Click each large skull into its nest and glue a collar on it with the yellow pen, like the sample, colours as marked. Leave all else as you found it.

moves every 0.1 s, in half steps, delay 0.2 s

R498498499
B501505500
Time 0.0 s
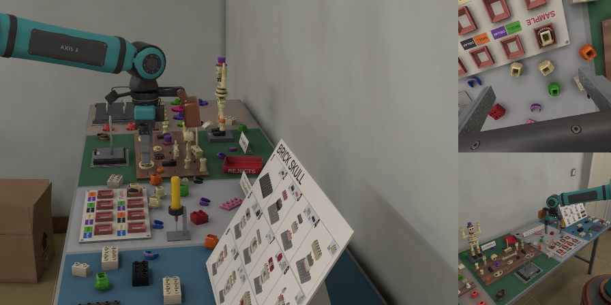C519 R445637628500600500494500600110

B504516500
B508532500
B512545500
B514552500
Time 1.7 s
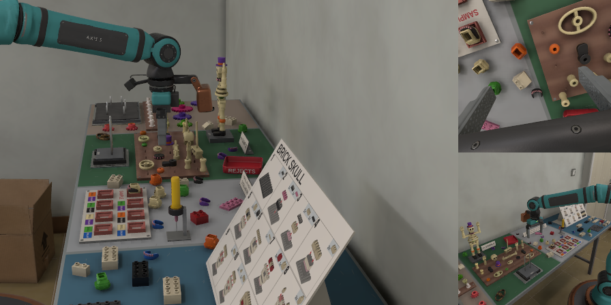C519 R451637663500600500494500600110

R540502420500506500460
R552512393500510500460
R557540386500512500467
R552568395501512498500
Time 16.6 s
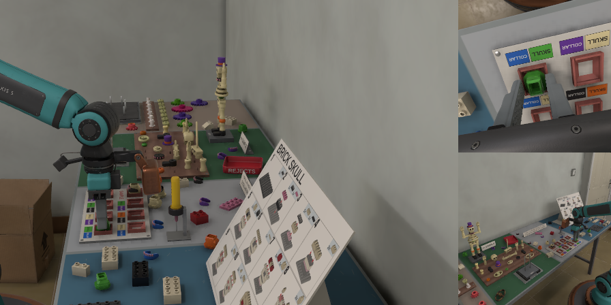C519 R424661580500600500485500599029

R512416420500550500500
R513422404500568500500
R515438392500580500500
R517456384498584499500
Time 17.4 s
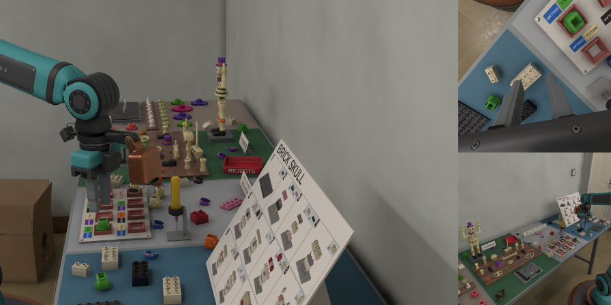C519 R430641551500600501552499586029

R516552390498580499500
R515562400498572499500
R510562421497552501500
R508552442497530501500
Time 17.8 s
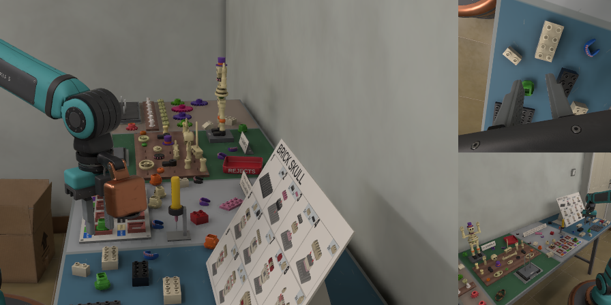C519 R433647531500600501586499551029

R503532470
hold
R499502497
hold
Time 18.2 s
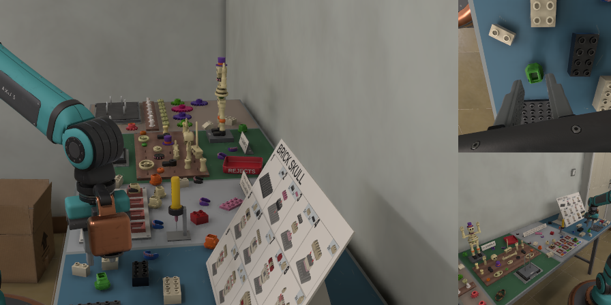C519 R435655521500600500594500534029

R499498502500500500500
R499500502
R497510501
R497524501
R497534501
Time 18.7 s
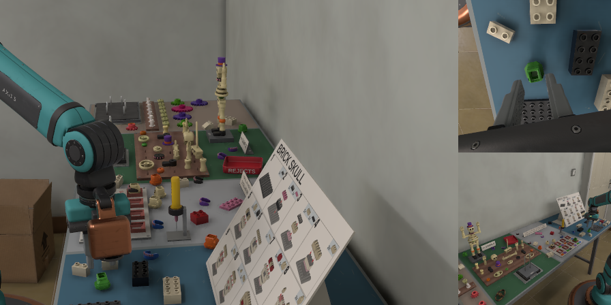C519 R435656521500600500594500534029

R497536501
R497534501
R497528503
R499518504
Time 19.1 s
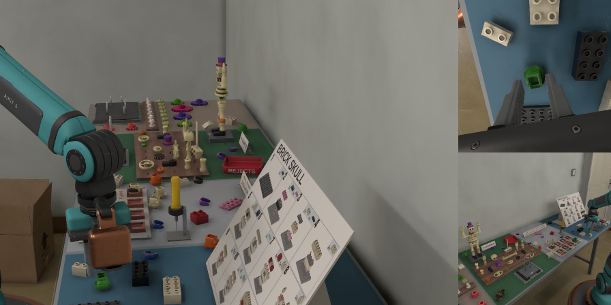C519 R434662521500600500594500534029

R499506502
hold
hold
R497498501501500498471
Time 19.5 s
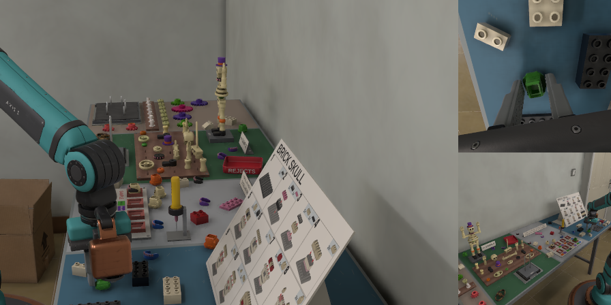C519 R434665521500600500594500534029

hold
hold
hold
hold
hold
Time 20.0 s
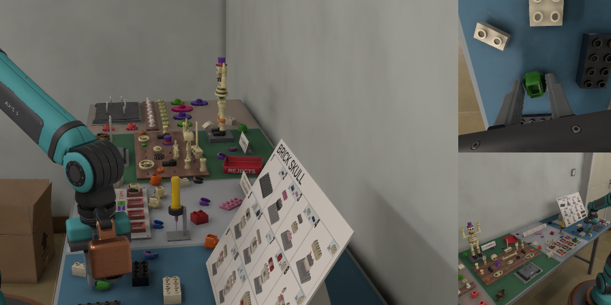C519 R434665521500600500594500534028

R499494502
R499476502
R499454504500498500500
R499424523500486500500
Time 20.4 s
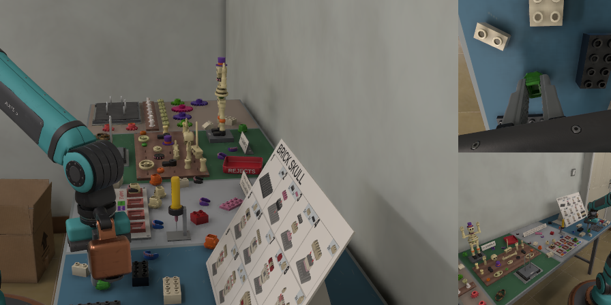C519 R434665521500600500594500534016

R500406546500472500500
R500406580500448500500
R500420607500430500500
R502444626500418500500
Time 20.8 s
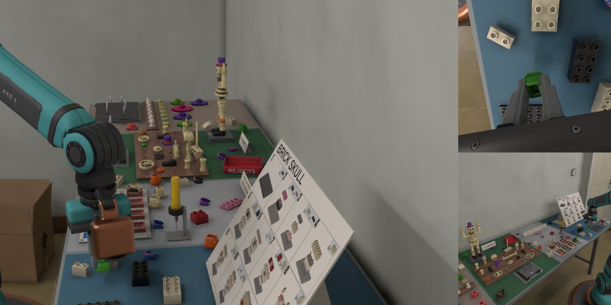C519 R435652526500600500590500544016

R503464637500412500500
R504480642502410501500
R503490644502410501500
R503498644503412499500
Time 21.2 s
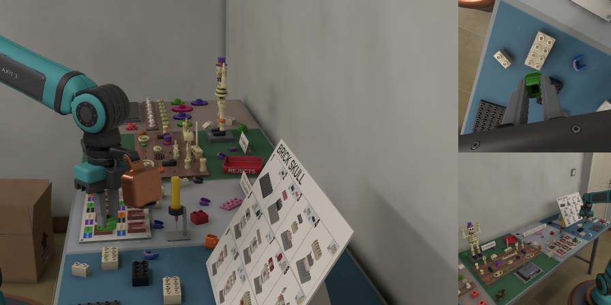C519 R435643547500600499559501581016

R503502644503414499500
R504508648503422499500
R505516652502432501500
R504528656502456501500
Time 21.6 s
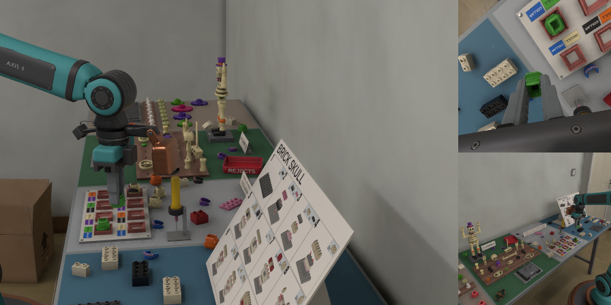C519 R436642572500600499510501599016

R504540656
R503552650
R503558637
R501554609504500499500
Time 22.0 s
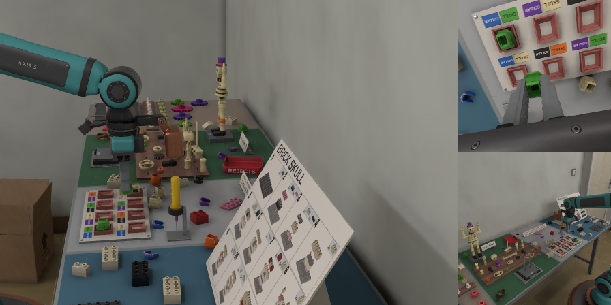C519 R436647598500600498485502599016

R501544578
R499526544
hold
hold
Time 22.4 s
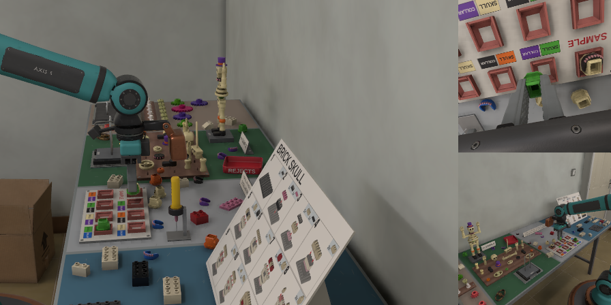C519 R437656616500600500485500599016

hold
hold
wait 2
R500512500
R502524501
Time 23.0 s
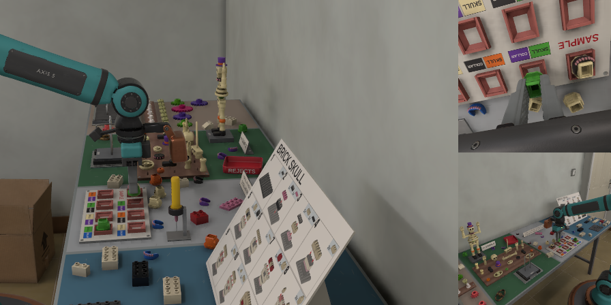C519 R437657617500600500485500599016

R502532501
R500532500
R498528499
R498524499498500499500
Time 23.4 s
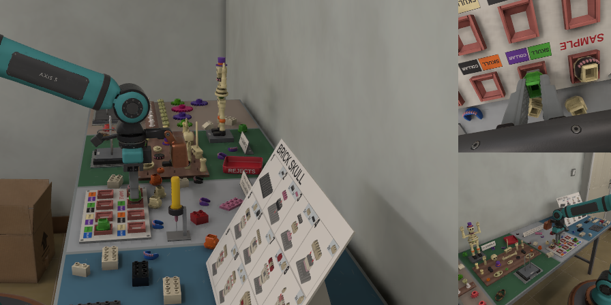C519 R437662617500600500485500599016

R498524499
R498530499
R498532499
R498530499
R498524499
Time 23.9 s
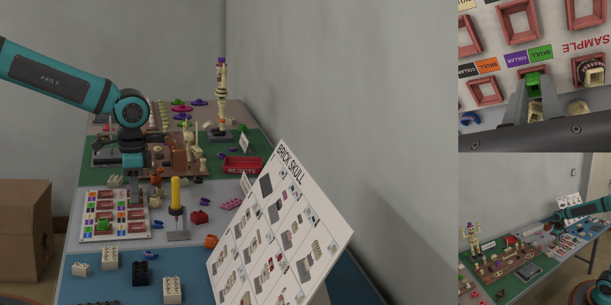C519 R437663617500600500485500599016

R498514499
R498504499
R498498499
R498496499
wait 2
R498496499500500500513
hold
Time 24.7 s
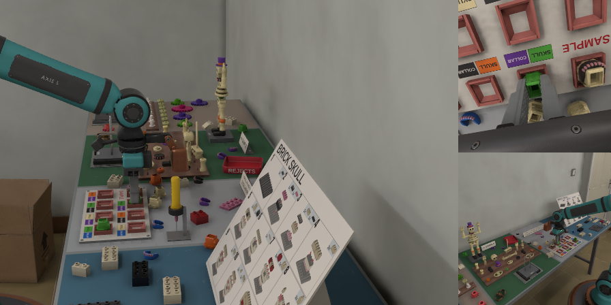C519 R437663617500600500485500599016

hold
hold
R500494500
R500478500
R500458500500504500500
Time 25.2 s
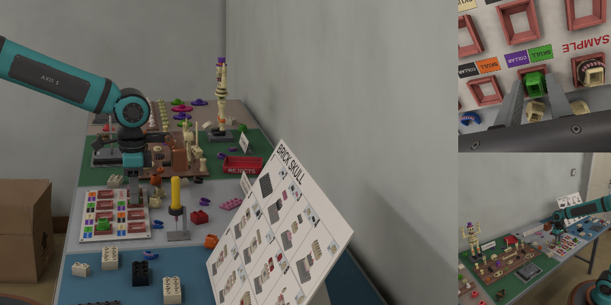C519 R437663617500600500485500599029

R511442499500522500500
R526438498500544500500
R549456497500562500500
R560480496500570500500
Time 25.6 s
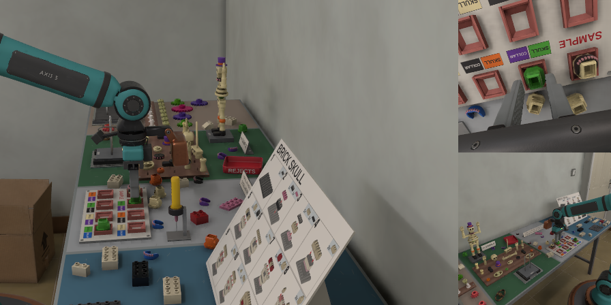C519 R438656617500600500492500600029

R556506496500560500500
R539520497498544499500
R517518499499524497500
hold
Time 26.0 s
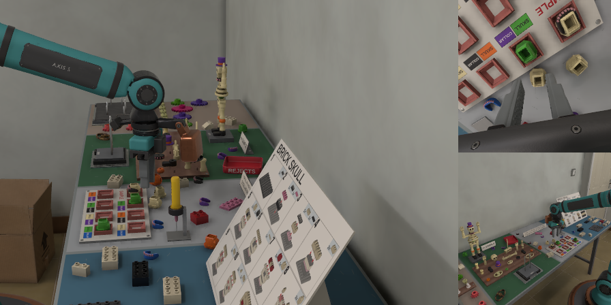C519 R448653617499600500530500596029

hold
R500498500500500500500
R500498500
R500500500
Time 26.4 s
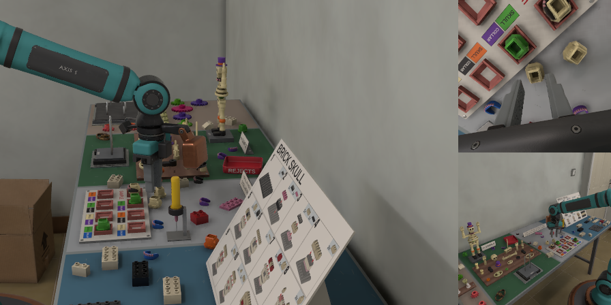C519 R449655617500600500536500593029

R498510499
R498524499
R498534499
R500538500
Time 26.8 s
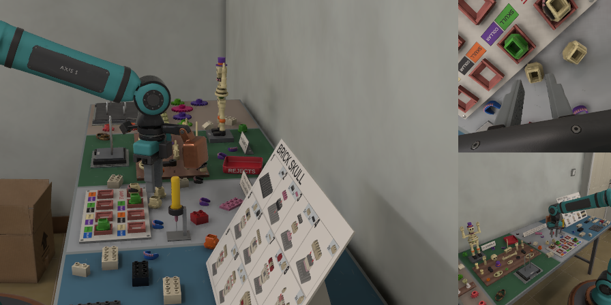C519 R450657617500600500536500593029

R498534499502498501500
R498530499
R498518499
hold
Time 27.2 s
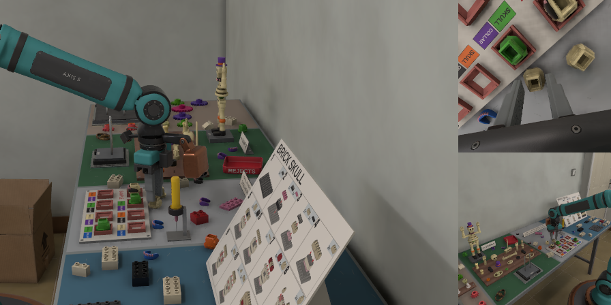C519 R450663617500600500536500593029

hold
hold
R498498499500500500471
hold
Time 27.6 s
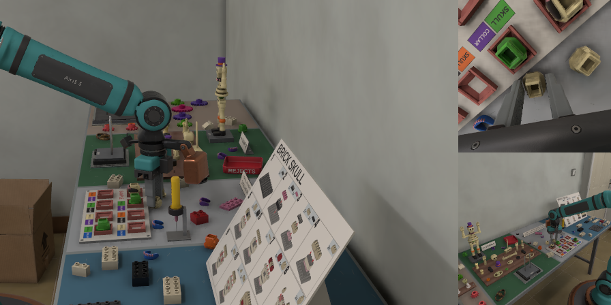C519 R450665617499600500536500593029

hold
hold
R498494499
R498480499
R497460497
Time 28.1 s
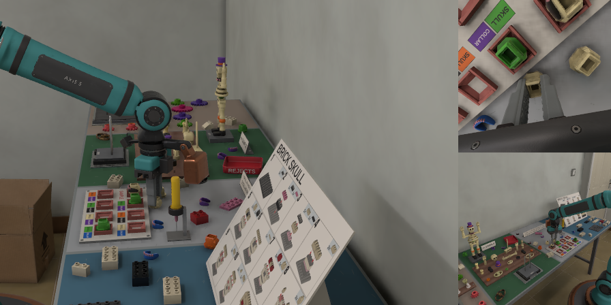C519 R450665617499600500536500593016

R486434491500494500500
R472414481500486500500
R448404465500472500500
R428406450500458500500
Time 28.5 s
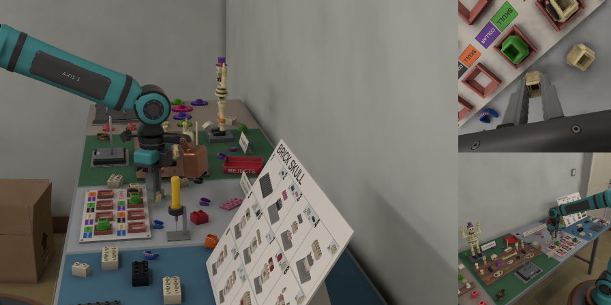C519 R449658616499600500534500594016

R407442435500450500500
R398486430500448500500
R405536435500450500500
R421566446498456499500
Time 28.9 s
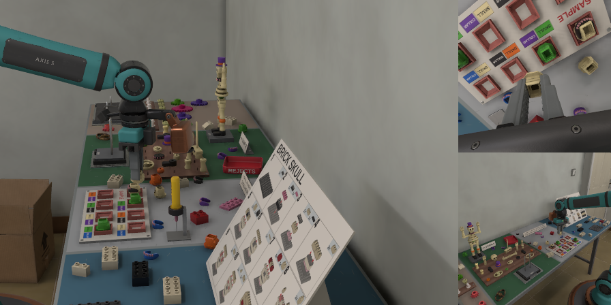C519 R436644607500600501510499599016

R442570463498468499500
R464558476498482499500
R481532488
R491514495
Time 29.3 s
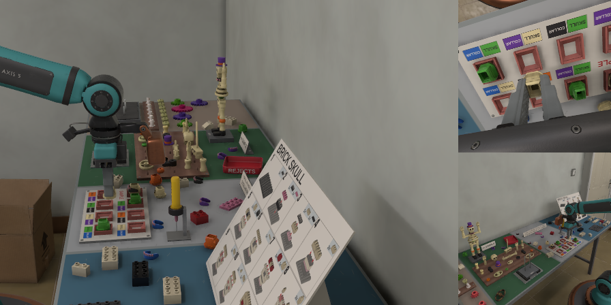C519 R424654598500600500486500599016

R496502499
hold
hold
hold
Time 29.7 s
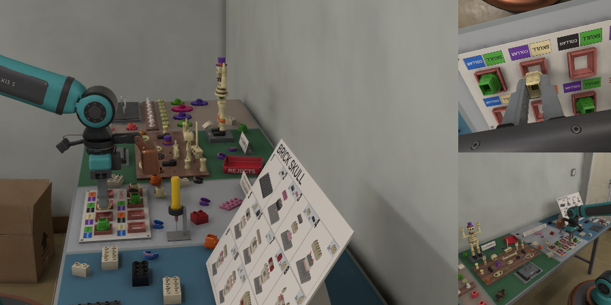C519 R422658597500600500484500599016

hold
R497510501
R497522501
R497530501502502501500
R497528501
R498526499
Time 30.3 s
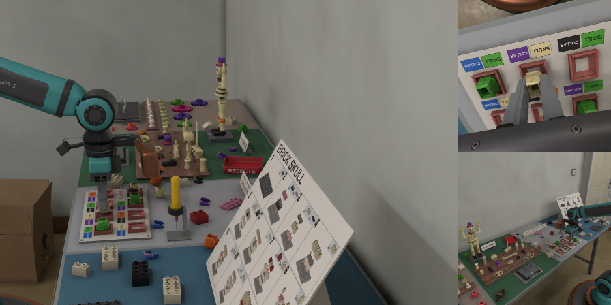C519 R422661597500600500484500599016

R498524499
R498524499
R498530499
hold
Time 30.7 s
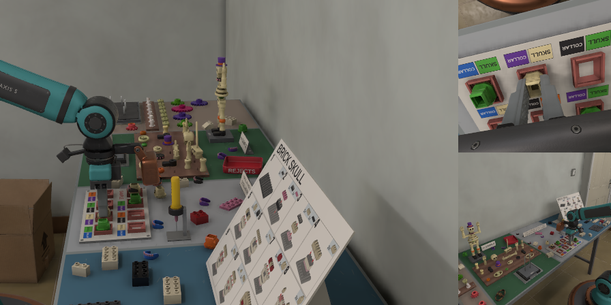C519 R422663597500600501485499599016

hold
R498522499
R498514499
R498504499
R498496499
R498494499
hold
hold
R498494499498500499521
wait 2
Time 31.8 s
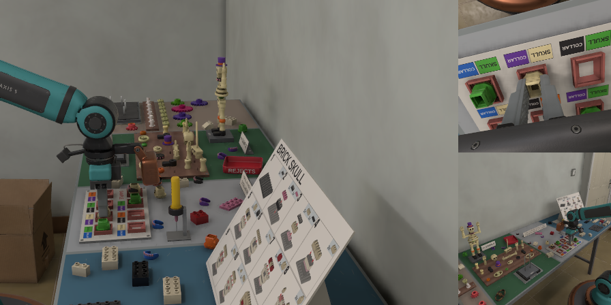C519 R422663597500600501485499599017

hold
R500496500
R500480500
R501460498500498500500
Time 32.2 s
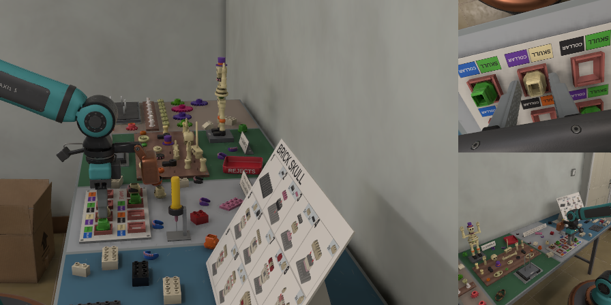C519 R422663597500600500485500599037

R510442488500492500500
R524434476500484500500
R553432452501468498500
R577432430501454498500
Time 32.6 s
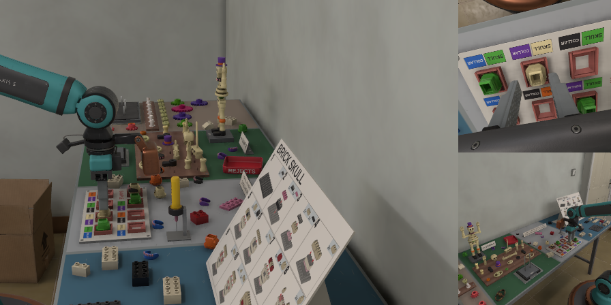C519 R424655596500600500481500598037

R595438410501444498500
R603446400501442498500
R606460391501442498500
R605472386500444500500
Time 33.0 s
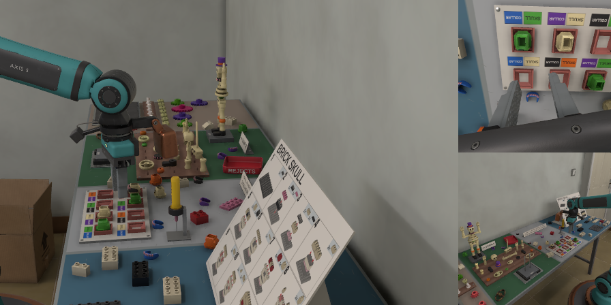C519 R439644582501600501453499588037

R606488391500446500500
R606504403498450499500
R608522429498454499500
R612536457497460501500
